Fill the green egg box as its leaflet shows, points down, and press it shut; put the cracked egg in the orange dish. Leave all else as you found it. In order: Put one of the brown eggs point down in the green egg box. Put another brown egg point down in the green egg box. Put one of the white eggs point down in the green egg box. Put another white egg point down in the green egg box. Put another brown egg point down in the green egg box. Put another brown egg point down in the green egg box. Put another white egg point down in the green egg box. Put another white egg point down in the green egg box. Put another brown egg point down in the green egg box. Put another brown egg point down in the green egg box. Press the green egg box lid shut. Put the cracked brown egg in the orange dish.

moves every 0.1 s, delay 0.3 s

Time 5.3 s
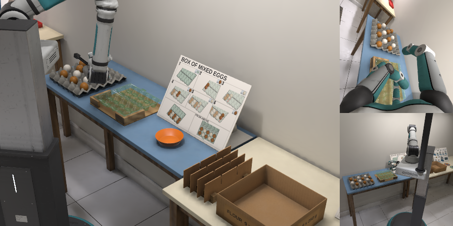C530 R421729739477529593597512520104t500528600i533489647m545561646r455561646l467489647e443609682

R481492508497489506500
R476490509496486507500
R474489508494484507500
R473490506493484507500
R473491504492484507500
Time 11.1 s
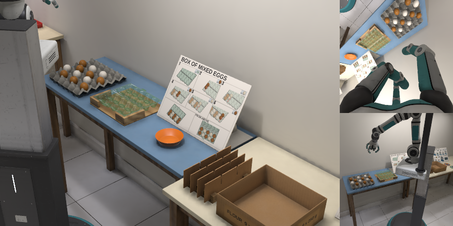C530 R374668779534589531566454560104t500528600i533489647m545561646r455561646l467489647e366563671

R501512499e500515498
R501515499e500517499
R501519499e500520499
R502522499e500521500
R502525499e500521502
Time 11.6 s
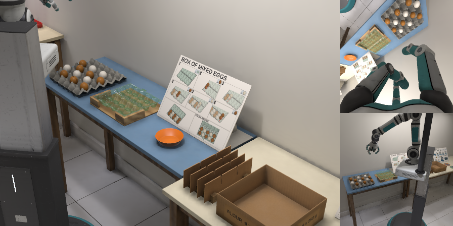C530 R374672779534589531566454560104t500528600i533489647m545561646r455561646l467489647e366567671

R501526499e500521503
R501524499e500521502
R501520499e500521500
R501519499e500521499
R501520499e500521499
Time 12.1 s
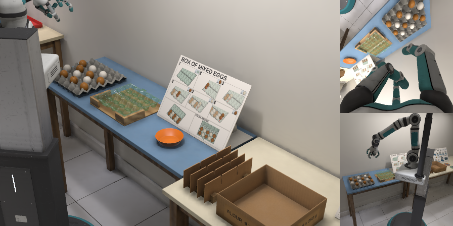C530 R375685779534589531566454560103t500528601i533489647m545561646r455561646l467489647e366578672

R501521499e500521500
R501520499e500521500
R501520500e500521500
R501519500e500521499
R501521499e500521499
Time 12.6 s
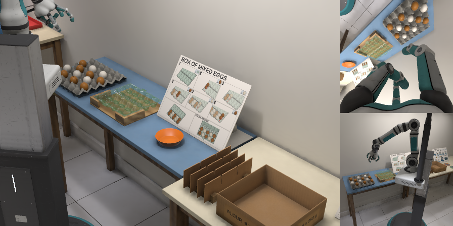C530 R374696779534589531566454560104t500528600i533489647m545561646r455561646l467489647e366590672

R501520499e500521499
R501521499e500521500
R501520499e500521500
R501520499e500521499
R501521499e500521500
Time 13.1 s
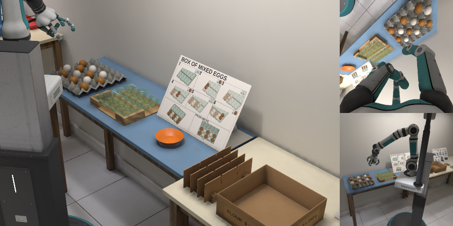C530 R374708779534589531566454560103t500528601i533489647m545561646r455561646l467489647e366601672

R501521499e500521500
R501519499e500521499
R501520499e500521499
R501520499e500521500
R501521499e500521500
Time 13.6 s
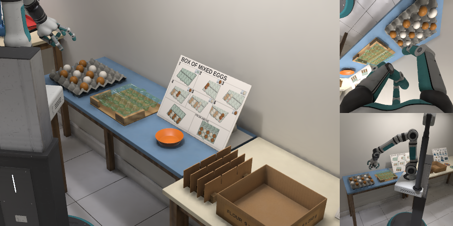C530 R374719779534589531566454560104t500528600i533489647m545561646r455561646l467489647e366613672

R501521500e500521500
R501521500e500521500
R501521499e500521500
R501520499e500521499
R501519499e500521499
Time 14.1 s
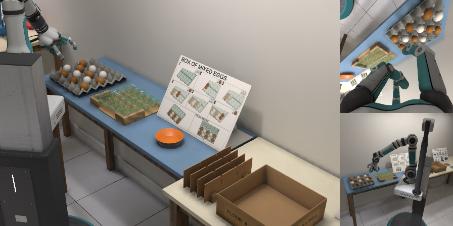C530 R374731779534589531566454560103t500528600i533489647m545561646r455561646l467489647e366624672

R501520499e500521499
R501520499e500521500
R501520499e500521500
R501520500e500521500
R501521499e500521500
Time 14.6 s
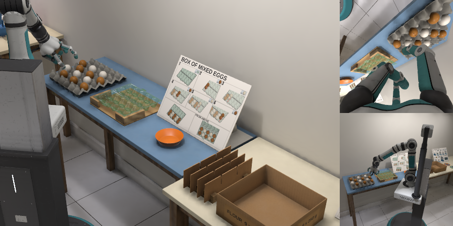C530 R375742779534589531566454560104t500528600i533489647m545561646r455561646l467489647e366636672

R501520499e500521500
R501518499e500521498
R501515500e500521497
R501511500e500517497
R501507499e500510498
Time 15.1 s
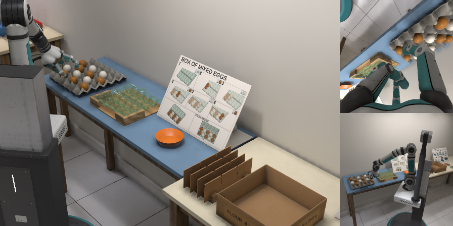C530 R375753779534589531566454560104t500528600i533489647m545561646r455561646l467489647e366647672

R501504499e500504500
hold
hold
hold
R506500503
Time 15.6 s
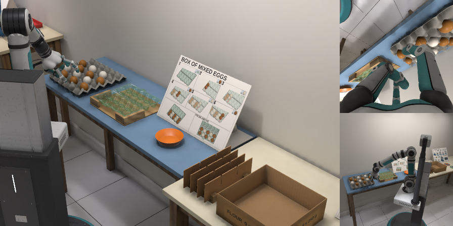C530 R375759779534589531566454560104t500528600i533489647m545561646r455561646l467489647e366654671

R513500508
R523500515501500499500
R530500521
R534501524
R535504525
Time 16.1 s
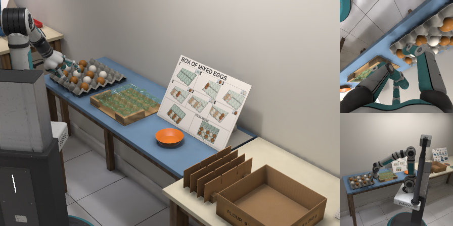C530 R377759781534589531566454560104t500528600i533489647m545561646r455561646l467489647e366654673

R530510521501500499500
R523515515
R513515508
R506513503
R502507500
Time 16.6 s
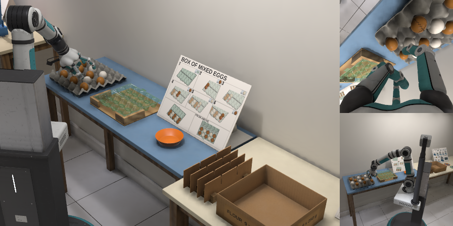C530 R393762793535588531565453559103t500528601i533489647m545561646r455561646l467489647e368656685

hold
R500499498
hold
hold
hold
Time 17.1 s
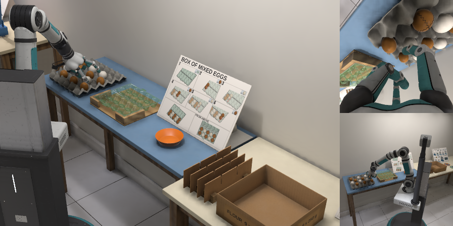C530 R397767796536588532565452559104t500528600i533489647m545561646r455561646l467489647e368657690

R500499499
hold
hold
R501506499t500500498
R501514499t500500499
R501519498
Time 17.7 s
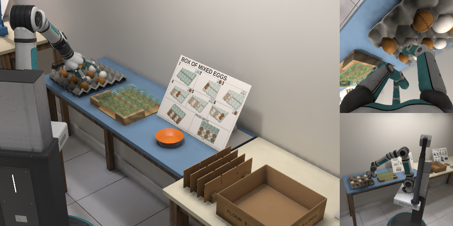C530 R397767796536588532565452559104t500528600i533489647m545561646r455561646l467489647e368657690

R501520498501499500500t500500501
R501516499
R500511499
R500505499
hold
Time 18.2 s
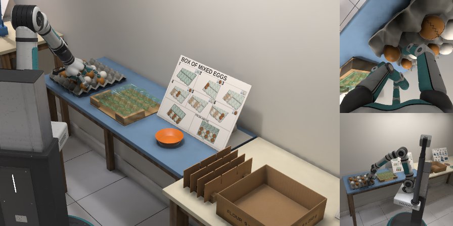C530 R397774796536588532565452559104t500528599i533489647m545561646r455561646l467489647e369658694

hold
Rt500500499i495502501l505502501
hold
Rt500500501i495502501l505502501
Rt500500501i495502501l505502501
Ri495502500l505502500
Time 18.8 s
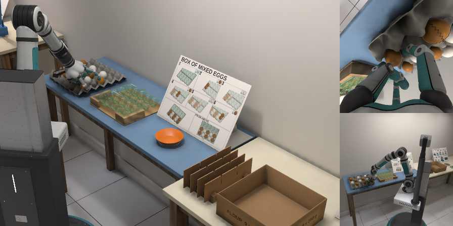C530 R397778796536588533564452559104t500528599i532490648m545561646r455561646l468490648e369659696

Ri495502500l505502500
Ri494502500l506502500
Ri495501500l505501500
Ri494500500l506500500
Ri492500499l508500499
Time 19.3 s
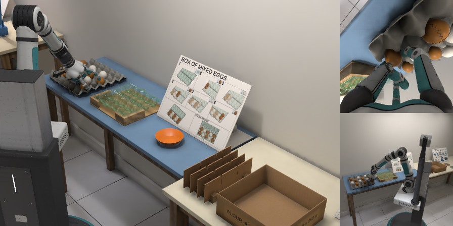C530 R397778796536588533564452559104t500528600i527492649m545561646r455561646l474492649e369659696

hold
Ri492501498l508501498
hold
R501494500
R501485500
R501476499
R501472498
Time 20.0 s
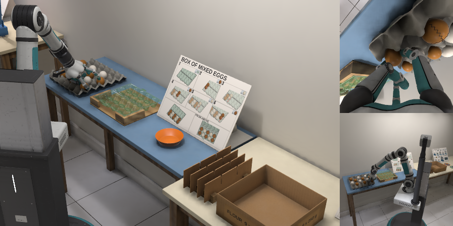C530 R397777796535588533564452559104t500528600i526492651m545561646r455561646l474492651e369659696

R501480499
hold
hold
R500499499
R501498498
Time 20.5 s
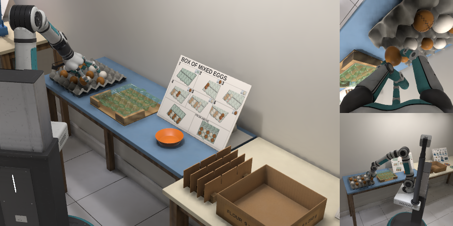C530 R397767796535588533564452559104t500528600i526492651m545561646r455561646l474492651e368657690

R504493497500497500500
R508488495500494500500
R515483490500490500500
R521482486500486500500
R526485483500484500500
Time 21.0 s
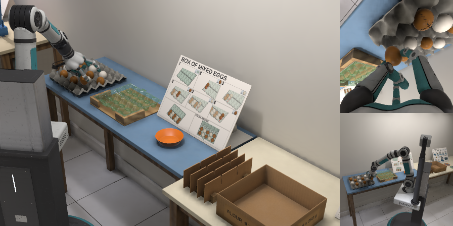C530 R398765795535588534563452561104t500528600i526492651m545561646r455561646l474492651e369657689

R527489483500483500500
R527493483500484500500
R527496483500484500500
R527498483500485500500
R527500483500485500500
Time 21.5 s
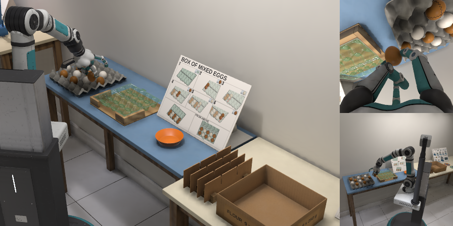C530 R410758788524587542544452576104t500528600i526492651m545561646r455561646l474492651e369655677

R527502483500485499500
R527505484500485499500
R525508485500486500500
R521513487500488500500
R515515490500491499500
